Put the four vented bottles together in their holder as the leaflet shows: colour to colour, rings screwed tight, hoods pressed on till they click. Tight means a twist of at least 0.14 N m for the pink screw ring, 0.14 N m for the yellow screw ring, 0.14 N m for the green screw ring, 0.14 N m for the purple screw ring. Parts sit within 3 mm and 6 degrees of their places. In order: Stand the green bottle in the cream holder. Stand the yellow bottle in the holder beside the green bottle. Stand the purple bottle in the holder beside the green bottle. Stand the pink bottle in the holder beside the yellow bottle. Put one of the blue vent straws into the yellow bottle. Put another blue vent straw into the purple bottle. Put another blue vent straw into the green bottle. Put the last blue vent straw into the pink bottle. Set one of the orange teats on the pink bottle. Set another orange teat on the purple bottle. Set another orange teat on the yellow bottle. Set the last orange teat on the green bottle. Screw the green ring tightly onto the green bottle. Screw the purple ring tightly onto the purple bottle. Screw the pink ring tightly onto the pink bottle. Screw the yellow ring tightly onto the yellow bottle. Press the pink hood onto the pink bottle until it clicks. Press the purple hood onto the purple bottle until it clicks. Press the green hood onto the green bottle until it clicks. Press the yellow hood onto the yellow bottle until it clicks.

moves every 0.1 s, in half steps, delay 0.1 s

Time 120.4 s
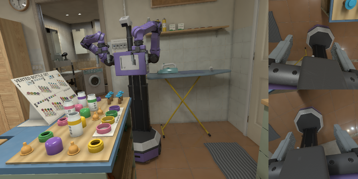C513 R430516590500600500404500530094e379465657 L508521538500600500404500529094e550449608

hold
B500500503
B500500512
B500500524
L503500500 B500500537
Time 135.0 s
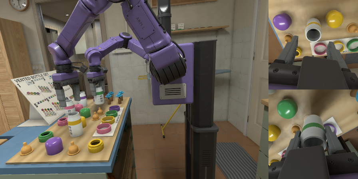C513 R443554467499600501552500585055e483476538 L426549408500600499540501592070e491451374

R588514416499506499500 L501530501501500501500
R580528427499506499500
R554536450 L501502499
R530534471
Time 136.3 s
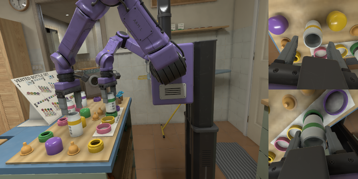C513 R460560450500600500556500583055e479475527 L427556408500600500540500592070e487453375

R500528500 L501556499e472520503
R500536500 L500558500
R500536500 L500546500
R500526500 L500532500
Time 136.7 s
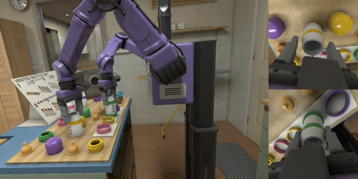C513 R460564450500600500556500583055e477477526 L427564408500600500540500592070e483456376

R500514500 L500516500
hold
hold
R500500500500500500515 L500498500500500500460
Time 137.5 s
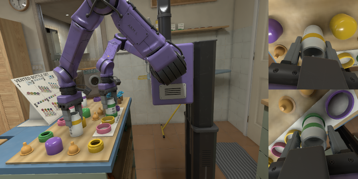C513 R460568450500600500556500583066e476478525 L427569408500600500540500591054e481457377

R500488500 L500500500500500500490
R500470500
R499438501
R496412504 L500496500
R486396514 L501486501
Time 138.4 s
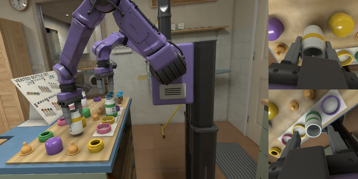C513 R456546454500600500557501582066e484471531 L427565408500600500540500591054e483456376

R414504584500506500505e511510534 L583454561500514500500
R407510591 L600478573500518497500
R406512593501506501500 L604494577500518497500
R405512591501506501500 L601508572500518497500
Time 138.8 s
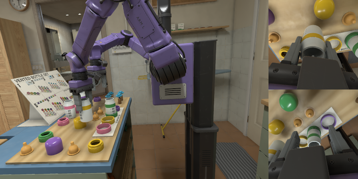C513 R442545468500600499559501581071e486473538 L440555417499600500547501588054e494449377

R405512591 L593516566501516499500
R405512591501506501500 L569524547501512499500
R406512590501506501503 L542526529
R405514591 L518520513
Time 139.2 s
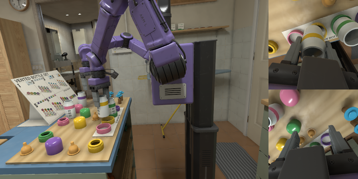C513 R426547484500600499561500579071e485476541 L456557428500600500556500583054e499446383

R405514588501504501496
R409518584501504501500
R419520577501506501500
R443526556
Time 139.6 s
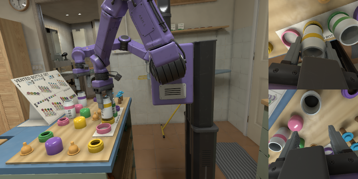C513 R410550500500600500564500577070e482481541 L458560430500600500556500583054e499447385

R464528532
R484522513
hold
hold
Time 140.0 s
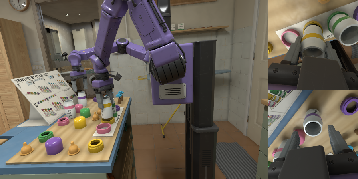C513 R402554508500600500565500576070e478486539 L458560430500600500556500583054e499447385

hold
hold
R500506500
R501516499 L500502500
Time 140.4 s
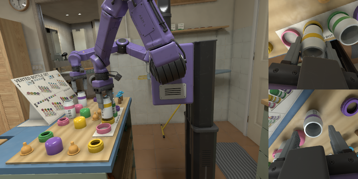C513 R402555508500600500565500576070e478486539 L459560430500600500556500583054e499447385

R501532499 L501506499500502500500
R500546500 L501514499
R500556500 L501528499
R500558500 L500538500
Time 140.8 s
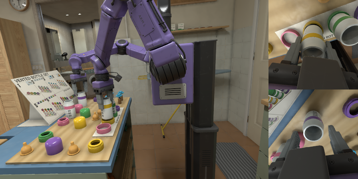C513 R402560508500600500565500576070e478488540 L459561430500600500557500582054e498447385

R500546500 L500536500
R500532500 L500526500
L501514499
R501506499
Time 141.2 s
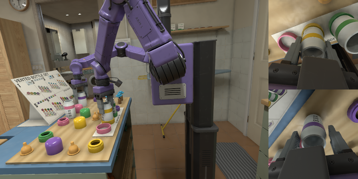C513 R401568508500600500565500576070e476492540 L459567430500600500557500582054e495449388

hold
R500500500500500500460 L500500500500500500514
R500500500500500500460 L500500500500500500512
R500500500500500500460
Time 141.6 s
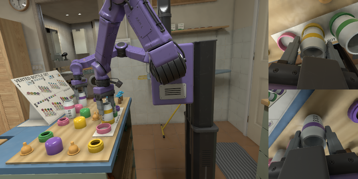C513 R402569508500600500565500576055e476492540 L459568430500600500557500582068e494449389

R501500499500500500490
R501498499499500499490 L500498500
R501488499499500499490 L500486500
R506478497 L500466500e514492477
R521470487 L496434501e530484462
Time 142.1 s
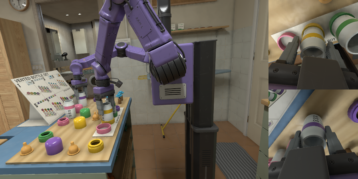C513 R402568508500600500565500576055e476492540 L459567430500600500557500582066e495449389

R544468473501498501500 L493406504e533486445
R571470458501496501500 L479394513e515496435
R590474446500494500500 L460400522e481514435
R601480440 L430438535499498499500e442528470
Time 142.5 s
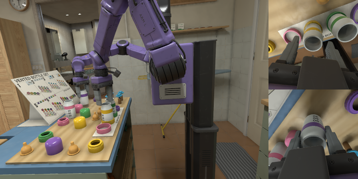C513 R408563504499600500564500577055e480487543 L457553431500600500557500582066e500446380

R604486437500496497500 L405478546499496499505e424538516
R605490436500494497500 L386512556e415544553
R607490437 L381522561500496500500e417550567
R607488437499494499500 L379524563e419558571
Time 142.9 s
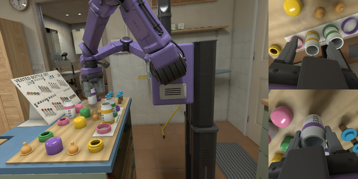C513 R426560493499600500562500578055e486482547 L443546438501600500556500583071e488452379

R608486436 L379524563500496503500e423566573
R608488436500494497500 L376526563500496503500
R605490436500494497500 L376526563
R598496440 L381526561501496501500
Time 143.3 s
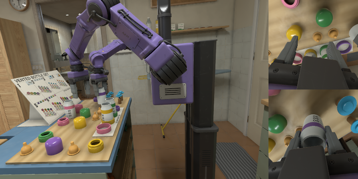C513 R444558482499600500560500580055e489478548 L422550449501600499554500584071e475463392

R587502448499496499500 L391524557
R564510462 L415518545
R538516476 L442514532
R517514489 L470508518
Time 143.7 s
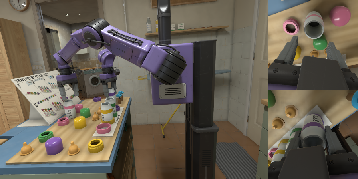C513 R459558472500600500557500582055e489476546 L403554459502600500553500585071e465481406

hold
R501502499
hold
hold
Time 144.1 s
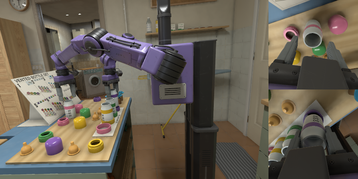C513 R462560471500600500557500582055e488477545 L399555461501600500553500585071e464486409

L499506499
R500500500 L499516499501498501500
R500506500 L499532499
R500514500501498501500 L500546500
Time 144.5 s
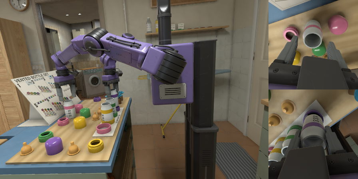C513 R462560471500600500557500582055e488477545 L399556461500600500552500585071e464487409

R500528500 L500556500
R500536500 L500558500
R500534500 L499546499
R500526500 L500534500
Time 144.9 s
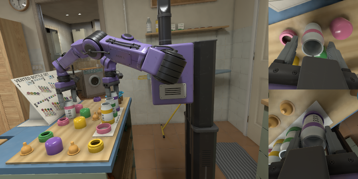C513 R462564471500600500557500582055e486478545 L399564461500600500552500586071e463489409

hold
hold
hold
R500502500500500500515 L500500500499500501460
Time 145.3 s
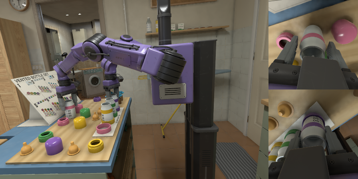C513 R462567471500600500557500582055e485479544 L399569461500600500552500585071e462491410

R500502500500500500511 L500500500500500500460
L500500500500500500460
L500500500500500500490
R500496500 L500498500500500500490
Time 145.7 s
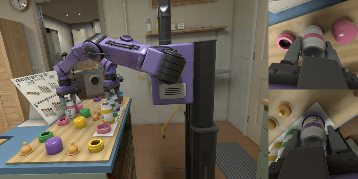C513 R461568471500600500557500582066e485479544 L399569461500600500552500585054e462491410

R500484500 L501486499500500500490
R500466500 L503468497
R500434503 L510434490
R501406504500502500500 L523408480e517436469
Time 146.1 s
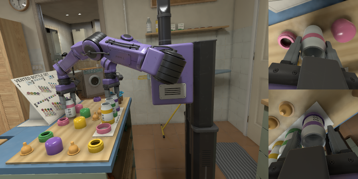C513 R461564471500600500557500582066e486479545 L399566461500600500552500586054e462490409

R498384513e551458517 L544398462e529408446
R497382523500504500500 L565404444e542394428
R490410541501508499500 L584422429e554388416
R485450559501510499494 L595440420e563398410
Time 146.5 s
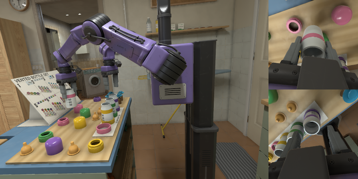C513 R461545474499600500558501581066e494472548 L407549454499600501552500586054e467475401

R480498585501514499500 L601454415e570412409
R474528604500516500476 L603462413e574424410
R472546617500518500500 L604466412e579436409
R472550623500520500497 L604468412e583448410
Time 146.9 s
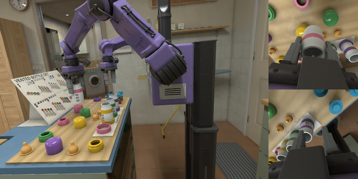C513 R457544488500600499565501576042e502474556 L424541439499600501552500585054e479459385

R472552623501520499500 L604468409497498497500e587458409
R472552623503520500500 L604472409e583476399
R472550617503520500500 L600490413e565502383
R474548610503518500500 L593514420e539530372
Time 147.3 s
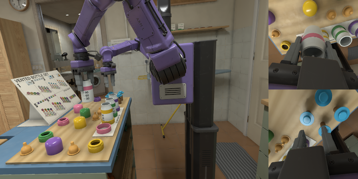C513 R453553510500600499573501568039e511483567 L442535423499600500551500586054e494450368

R480538585503514500500 L577548433e508554380
R484526561503510500500 L560576444e482568397
R491514531 L541602462e461568429
L527608476e456552461
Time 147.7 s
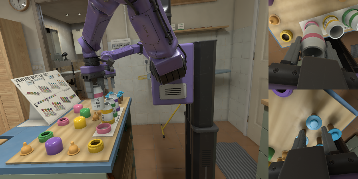C513 R450559524500600499579500562039e517490572 L455544412500600500551500586054e498458347

L514592489
L507564496
L503532500
hold
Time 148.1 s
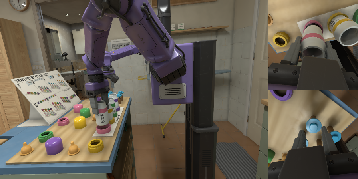C513 R449559525500600500579500562039e517490572 L457559410500600500551500586054e491465343

hold
R500500500
L500500500
hold
R500506500 L500506500
R500514500 L499514499
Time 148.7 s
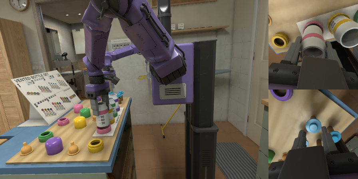C513 R449559525500600500579500562039e517490572 L457560410500600500551500586054e490465344

R500528500 L499528499
R501538501 L500536500
R501538501 L500534500
R501528501 L500526500
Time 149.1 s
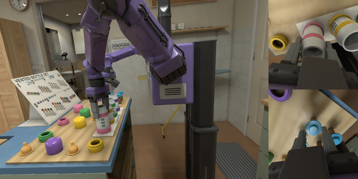C513 R449563525500600500579500562039e516491572 L457564409500600500551500586054e488466345

R500516500 L500514500
hold
hold
R500500500500500500461 L500502500501500499514
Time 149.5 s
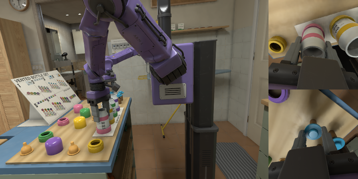C513 R449567525500600500579500562039e515492572 L457567410500600500551500586054e486466346

L500502500500500500512
hold
L500500500500500500500
R500496500 L501498501
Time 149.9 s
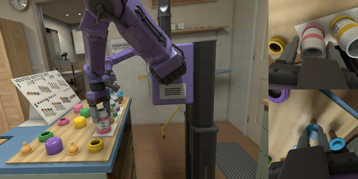C513 R449567525500600500579500562022e516492572 L457568410500600500551500586066e486466346

R500486500 L500488500e506504492
R499468499 L500472500e514498489
R500438500 L499444499e528492483
R500410497 L499418499e541484482
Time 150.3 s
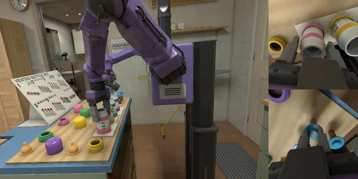C513 R449564525500600500579500562022e517491572 L457565410500600500551500586066e488466344

R503394483 L493394496e551480481
R506394460 L487386493500498500500e544490476
R509412429501498499500 L472394486500496500500e524508473
R509432401500496500500 L458416480499494499500e502524473
